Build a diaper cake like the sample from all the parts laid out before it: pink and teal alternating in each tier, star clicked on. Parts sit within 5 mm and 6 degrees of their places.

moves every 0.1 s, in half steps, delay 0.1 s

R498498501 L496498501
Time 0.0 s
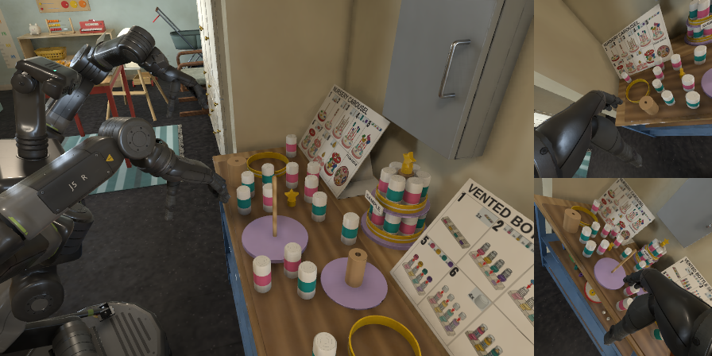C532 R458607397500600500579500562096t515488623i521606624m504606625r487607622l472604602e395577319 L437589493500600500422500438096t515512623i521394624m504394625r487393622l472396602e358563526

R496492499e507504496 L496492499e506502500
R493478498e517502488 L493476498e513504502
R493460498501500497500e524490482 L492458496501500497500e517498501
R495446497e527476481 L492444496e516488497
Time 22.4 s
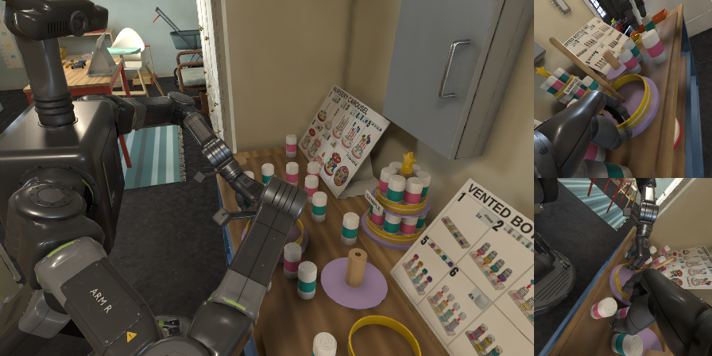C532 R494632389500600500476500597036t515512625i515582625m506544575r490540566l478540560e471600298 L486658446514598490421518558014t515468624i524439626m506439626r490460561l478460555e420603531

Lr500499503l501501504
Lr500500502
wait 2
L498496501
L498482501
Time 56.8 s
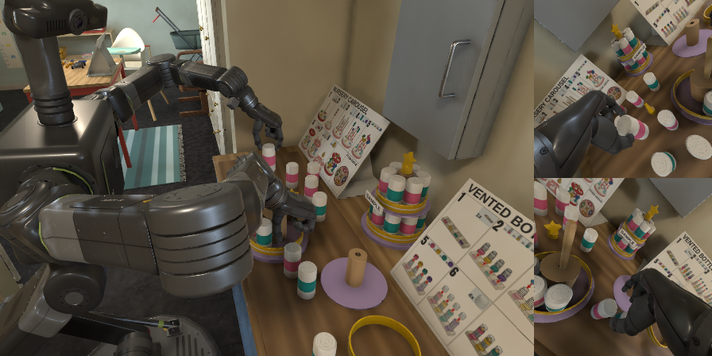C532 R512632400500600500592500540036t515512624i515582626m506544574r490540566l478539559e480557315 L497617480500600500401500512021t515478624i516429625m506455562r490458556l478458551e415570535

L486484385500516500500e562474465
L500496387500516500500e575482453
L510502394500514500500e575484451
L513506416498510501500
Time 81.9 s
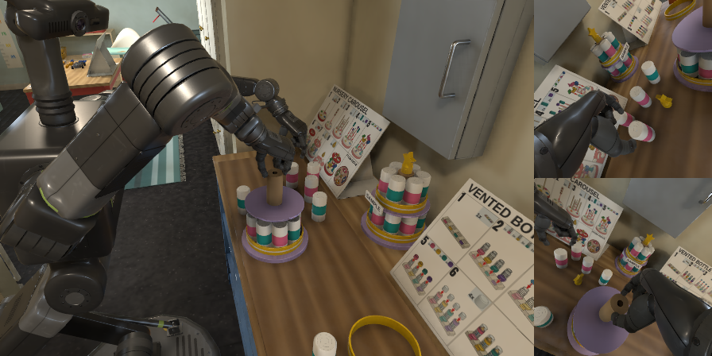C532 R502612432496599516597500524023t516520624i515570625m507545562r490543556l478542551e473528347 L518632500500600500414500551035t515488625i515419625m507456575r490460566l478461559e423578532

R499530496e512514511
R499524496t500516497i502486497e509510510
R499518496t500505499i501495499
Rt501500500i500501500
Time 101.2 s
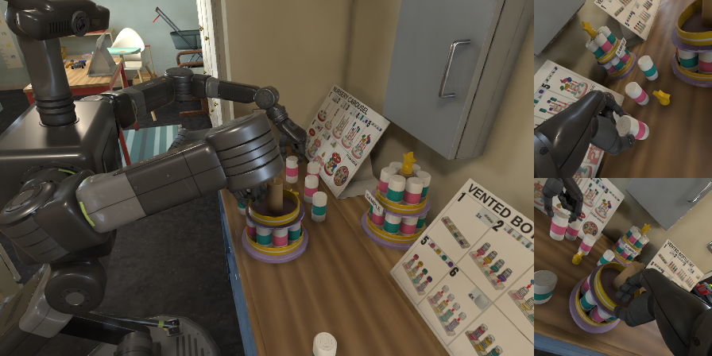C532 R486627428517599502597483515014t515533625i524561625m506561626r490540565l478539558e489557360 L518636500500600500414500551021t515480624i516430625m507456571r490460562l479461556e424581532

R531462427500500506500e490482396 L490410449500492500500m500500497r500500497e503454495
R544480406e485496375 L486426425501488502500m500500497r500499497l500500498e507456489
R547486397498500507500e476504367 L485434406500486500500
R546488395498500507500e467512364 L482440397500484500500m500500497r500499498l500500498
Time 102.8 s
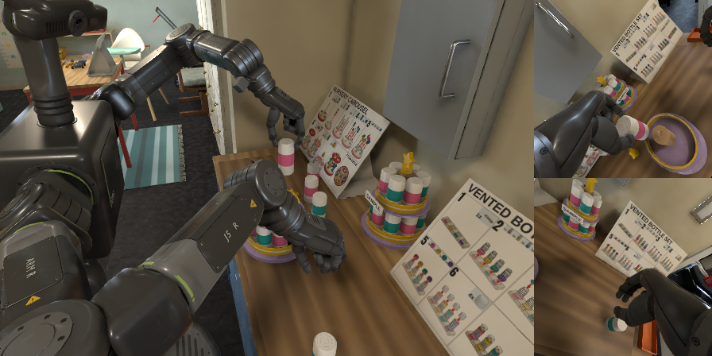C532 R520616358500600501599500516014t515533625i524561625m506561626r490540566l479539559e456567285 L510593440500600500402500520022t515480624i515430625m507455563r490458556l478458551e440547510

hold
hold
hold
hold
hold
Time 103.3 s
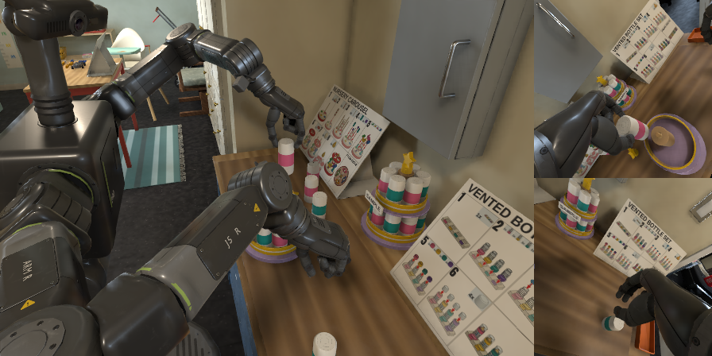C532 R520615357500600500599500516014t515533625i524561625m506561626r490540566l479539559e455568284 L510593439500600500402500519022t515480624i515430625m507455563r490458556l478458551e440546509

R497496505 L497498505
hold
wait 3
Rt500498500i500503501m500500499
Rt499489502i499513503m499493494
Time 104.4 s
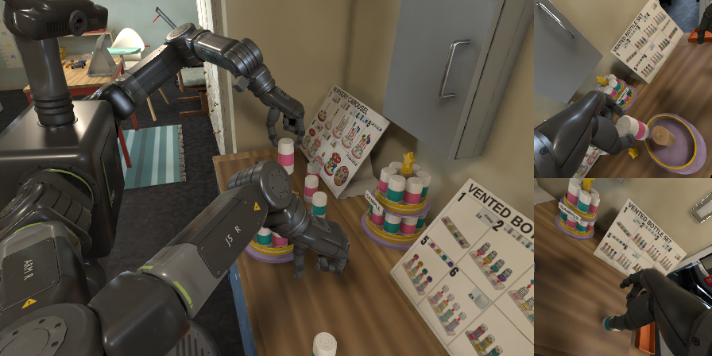C532 R520615357500600500599500516058t515498626i520598626m506542587r490540566l479539559e456568284 L510593440500600500402500519022t515480624i515430625m507455563r490458556l478458551e440547510

Ri495507497m500501488
Rt500496499i498502499
Rm500500498
hold
hold
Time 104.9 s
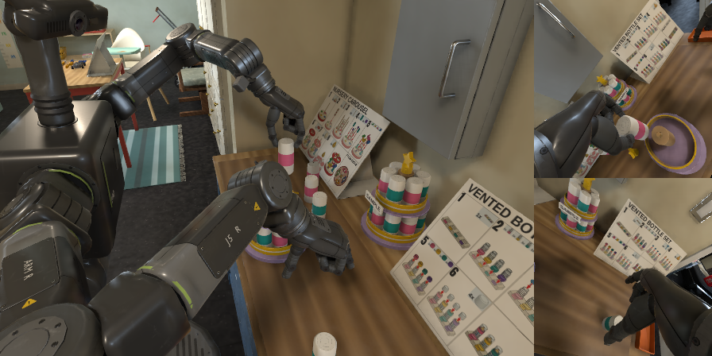C532 R520615357500600500599500516072t515488623i515606623m506543575r490540566l479539559e456568284 L510593440500600500402500519022t515480624i515430625m507455563r490458556l478458551e440547510

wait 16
L497510503
L499526503
L499546503497500503500
R499498503 L499556503495500504500
L497566503496500506500
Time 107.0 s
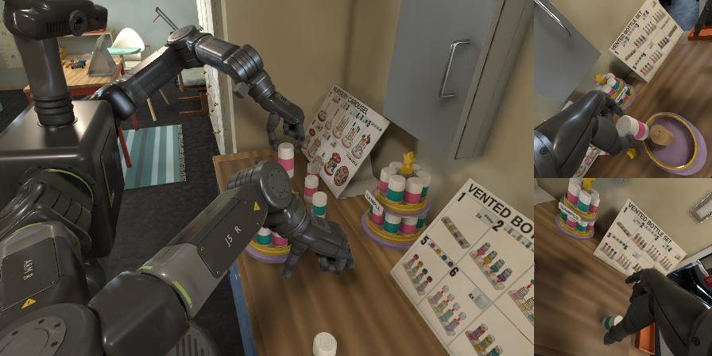C532 R520615357500600500599500516072t515488623i515606623m506543575r490540566l479539559e456568284 L510599440499600499402499519022t515480624i515430625m507455563r490458556l478458551e441551511

L497570503495500504500e510530505
L499564503
L499556503500500500500t500490498i502510498r500499500
L496542501505500496500t500497500i501504500r500499500
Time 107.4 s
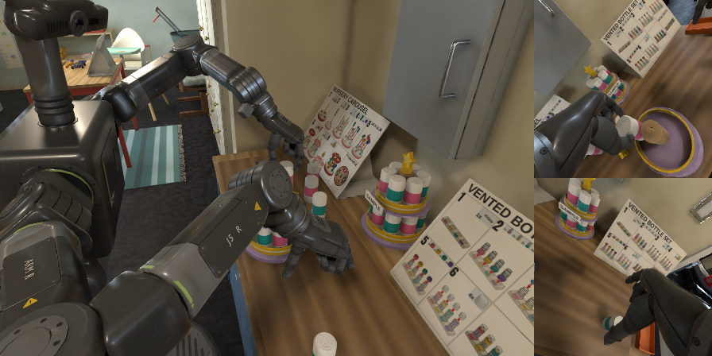C532 R520615357500600500599500516072t515488623i515606623m506543575r490540566l479539559e456568284 L510612440497600497402497519022t515480624i515430625m507455563r490458556l478458551e443556512

L496530499506500494500t500501500i500499500r500501500
L496516499504500494500t500501500i499499500r500501500
Lt500501500i499498500
Lt500502500i500498500
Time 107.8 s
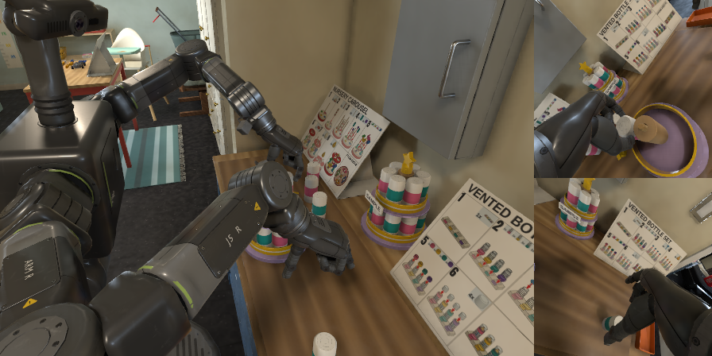C532 R520615357500600500599500516072t515488623i515606623m506543575r490540566l479539559e456568284 L510618440499600500402499519025t515482624i515428625m507455563r490458556l478458550e444558512

L499496503t500503500i500497500
L499482503
L501462504i500498500m500501504r500501502l500500502
L514442517499494498500t500505500i500493500m500502507r500501506l500501503
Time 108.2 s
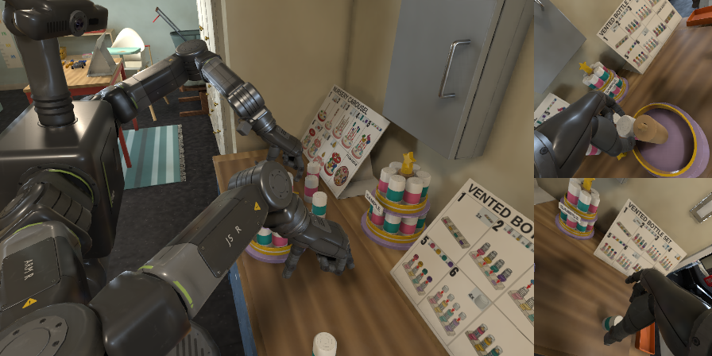C532 R520615357500600500599500516072t515488623i515606623m506543575r490540566l479539559e456568284 L510616440499600500402499519029t515484624i515425626m507455563r490458556l478458551e443557512

L531438530499488498500t500504500m500502507r500501505l501502506e491474497
L549466543500482500500m500500506l500501503e499484492
L563510545500478500500m500499505r500500502l501502503
L570556541500474500500r500500502l501501503
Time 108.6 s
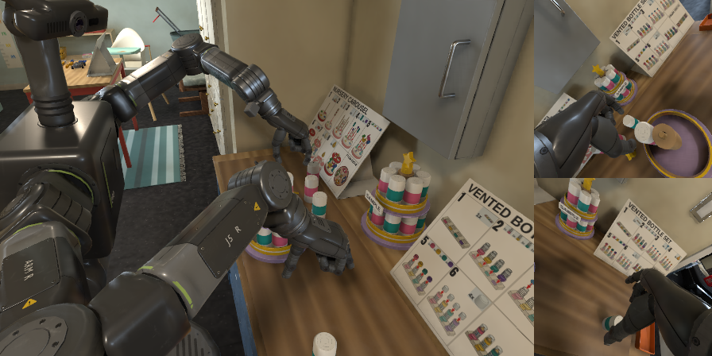C532 R520615357500600500599500516072t515488623i515606623m506543575r490540566l479539559e456568284 L515607445500600500401500512035t515488624i515418626m507457571r490459561l478460556e442553511

L567582533500472500500r500500502l501501503
L562594529500474500500r500500502
L556588524499476498500r500500502l500500501e535544470
L542568520501480497500r500500502l500500501
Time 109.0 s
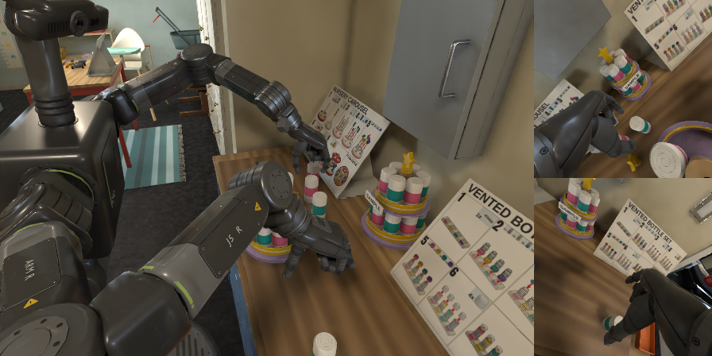C532 R520615357500600500599500516072t515488623i515606623m506543575r490540566l479539559e456568284 L530623452499600500400499493036t515489624i515418626m507456574r490459564l479461558e450563505

L529544512501486497500
R496498501 L513522506
L503508503499498498500
hold
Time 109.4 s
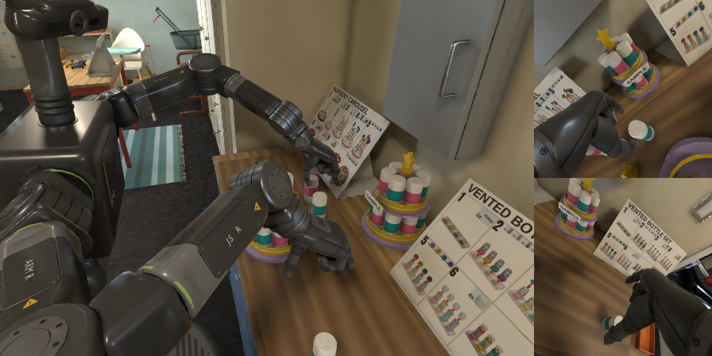C532 R520615357500600500599500516072t515488623i515606623m506543575r490540566l479539559e456568284 L535632455499600500401499485036t515489624i515418626m507456574r490459566l479461559e453566503

hold
hold
hold
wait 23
L498510501
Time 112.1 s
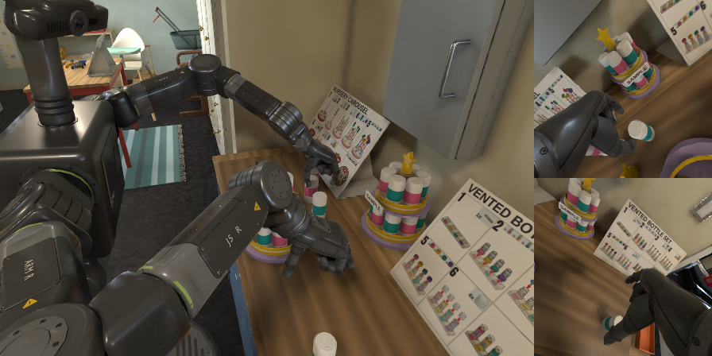C532 R520615357500600500599500516072t515488623i515606623m506543575r490540566l479539559e456568284 L535632455500600500401500484036t515489624i515418626m507456574r490459566l479461559e453567503

L498524501
L498542501
L499550503t500497500i500503500
L499548503t500495500i500505500
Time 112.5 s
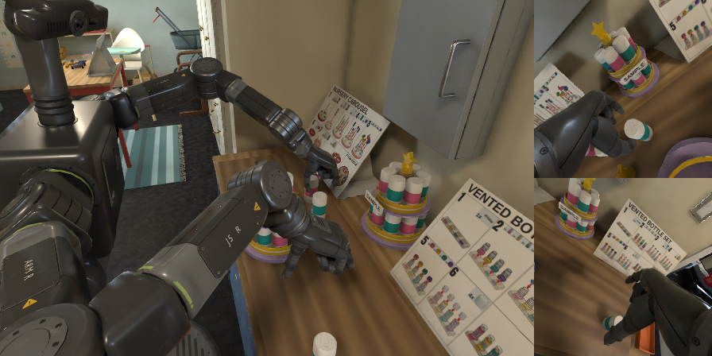C532 R520615357500600500599500516072t515488623i515606623m506543575r490540566l479539559e456568284 L536638455500600500401500484036t515488624i515418626m507456574r490459566l479461559e453569503

L499536503
L498518501t500496500i500505500
Lt500496500i500506500
Li500506500
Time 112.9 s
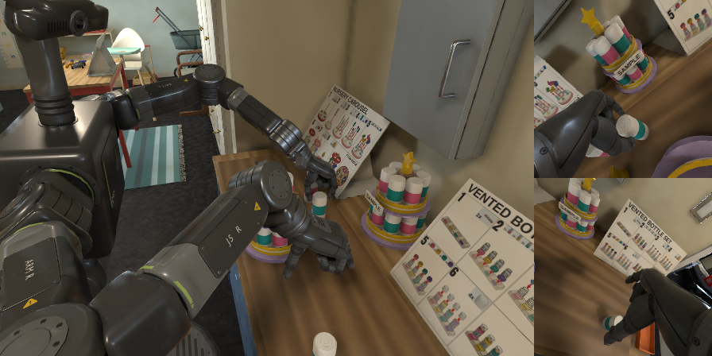C532 R520615357500600500599500516072t515488623i515606623m506543575r490540566l479539559e456568284 L536644455500600500401500484027t515483624i515425626m507456574r490459566l479461559e454574502

Lt500496500i500506500
Lt500500501i500501500
L498494501t500495500i501506499
L498482501t501490498i502511497m500500497r500500497l500499498e499486498
L497466499t501485497i502515497l501500497e499474496
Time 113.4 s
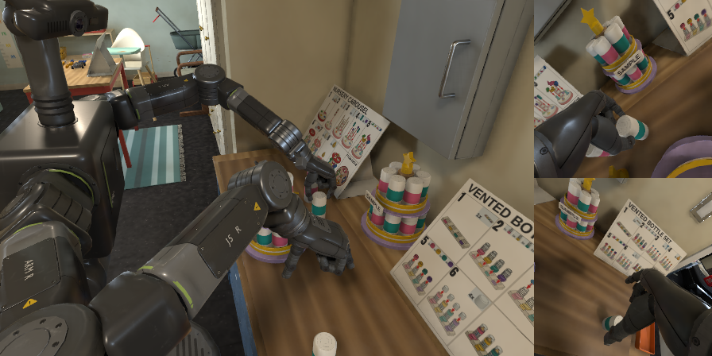C532 R520615357500600500599500516072t515488623i515606623m506543575r490540566l479539559e456568284 L536644455500600500401500484024t515482625i515428626m507456574r490459566l479461559e454574502

L492442488500494500500m500500497r500500497l501499497
L483422474500486500500t501485497i501514497m500500497r500500497l501499497
L474408458500480500500m500500497r500500497
L472402450500478500500m500500497r500500497l500500498
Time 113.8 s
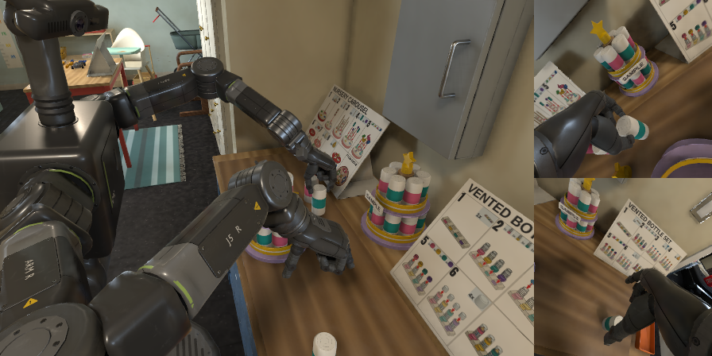C532 R520615357500600500599500516072t515488623i515606623m506543575r490540566l479539559e456568284 L535635452500600500402500480021t515480624i515430625m507456570r490459562l479460556e454567501

L468400447500476500500m500500497r500500497l500500498e504440455
L468402447500474500500e503438451
L468402445500474500500m500500497r500499497l500499498e503440444
L468404447501474502500e502446441
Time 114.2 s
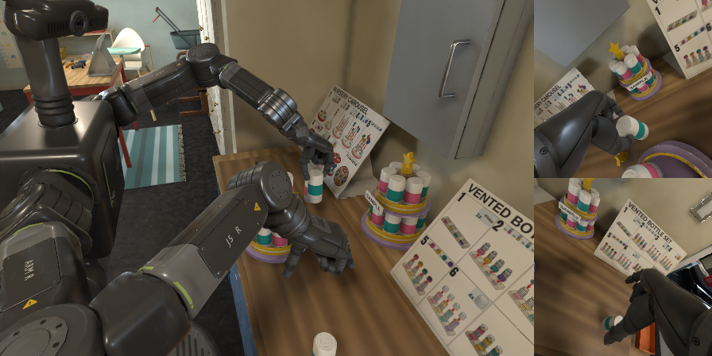C532 R520615357500600500599500516072t515488623i515606623m506543575r490540566l479539559e456567284 L529613440500600500407500463021t515480624i514430625m507456566r490459558l479460553e455553491

L468406447501474502500m500500497l500499498e500450439
L466410452500474500500m500499498r499499499l500499499e496450440
L456430466500476500500
L446452482500478500500
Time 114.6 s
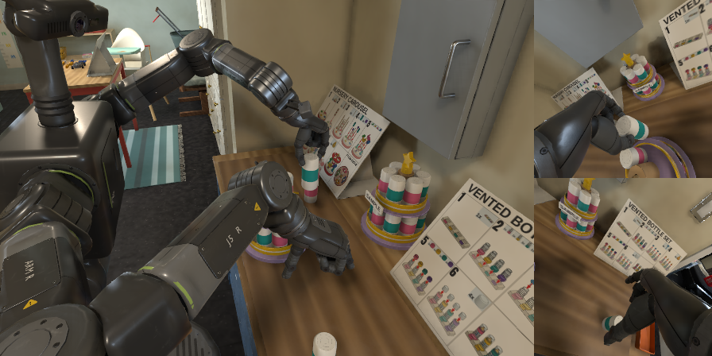C532 R520615357500600500599500516072t515488623i515606623m506543575r490540566l479539559e456568284 L524598431500600500414500449021t515480624i514430625m507456563r490458556l478459551e455546483

L449478497500484500500
L458492505500488500500
L471500509
L481502506501496502500
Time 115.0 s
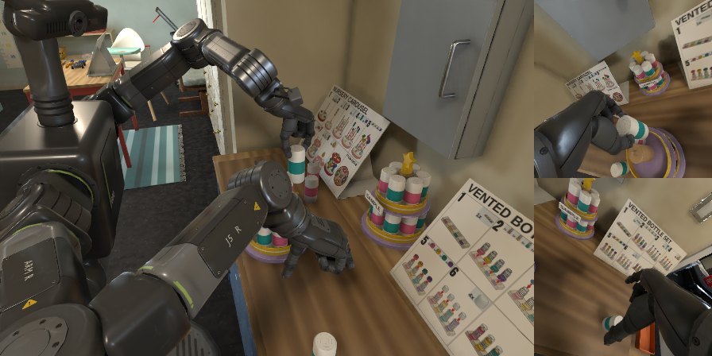C532 R520615357500600500599500516072t515488623i515606623m506543575r490540566l479539559e456568285 L514592429501600500422500438022t515480624i514430625m507455563r490458556l478458551e452541482

hold
hold
L496498501
hold
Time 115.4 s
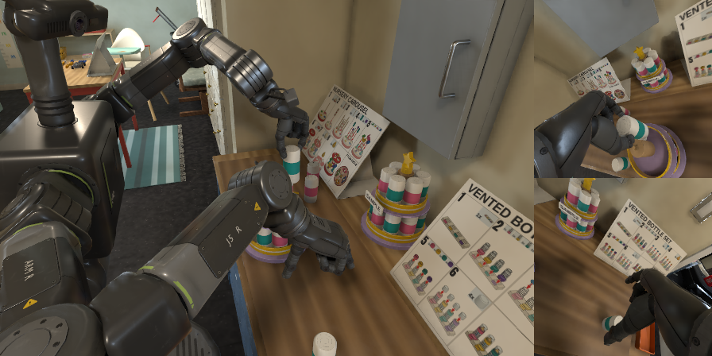C532 R520615357500600500599500516072t515488623i515606623m506543575r490540566l479539559e456568284 L512592429500600500422500437022t515480624i514430625m507455563r490458556l478458551e452541482

hold
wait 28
Rt500503501i500490502 L497512503
Rt500509501i500485502 L497526503
Rt500511501i500483501 L499544503501500502500
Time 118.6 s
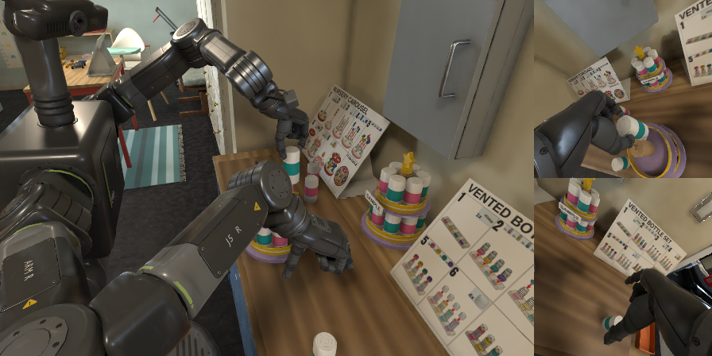C532 R520615357500600500599500516068t515489623i515600625m506543575r490540566l479539559e456568284 L512594429500600500422500437022t515480624i514430625m507455563r490458556l478458551e452541482

Rt500511500i500487500 L501554502501500504500e513520494
Rt500512500i500495500 L498566501502500506500e516524491
Rt500513500i500495500 L498568501502500506500e517528493
Rt500505500i500494500m500500499 L496564501e516530497
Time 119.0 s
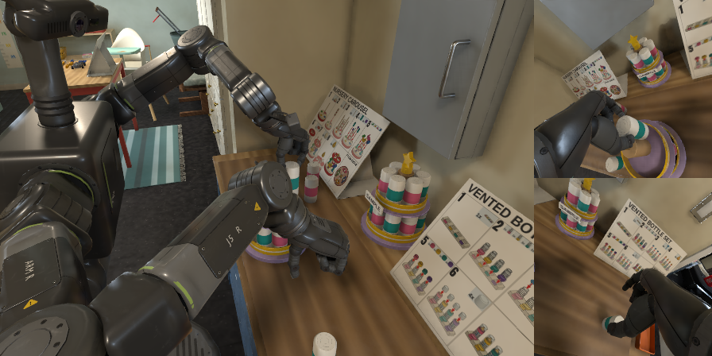C532 R520615357500600500599500516043t515507624i515585625m506543575r490540566l479539559e456567284 L512607429496600501422498437022t515480624i514430625m507455563r490458556l478458551e455546482

Rt500501500i500498500 L497556503t500489498i502511498r500499500e513528500
Rt500501500i500499500 L497542503498500494500t500496499i501504499e508522506
Rt500507500i500495500m500500499r500500499 L496530501497498490500t500501500i500499500r500501500e504512505
Rt500502500i499500500m500500501r500500501 L496516501t500501500r500501500
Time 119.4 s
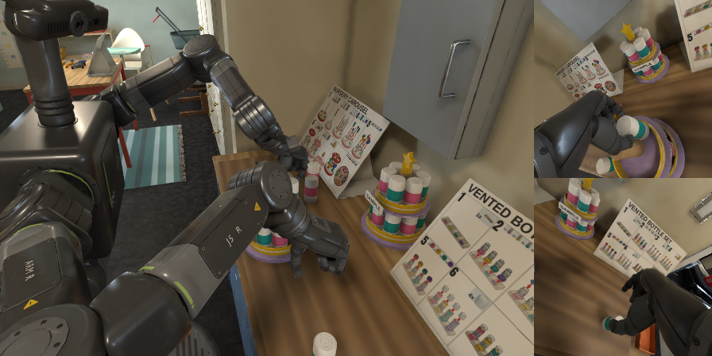C532 R520615357500600500599500516039t515509624i515582625m506544574r490540566l479539559e456568284 L512616430498600501422499437023t515480624i515430625m507455563r490457556l478458551e457550482

Rt500502500i500498500m500500501r500501500 L497506503499500496500t500502500i499498500
Rt500499500i500503500r500500501 Lt500502500i500498500
L499494503t500504500i500496500
L498482501t500503500
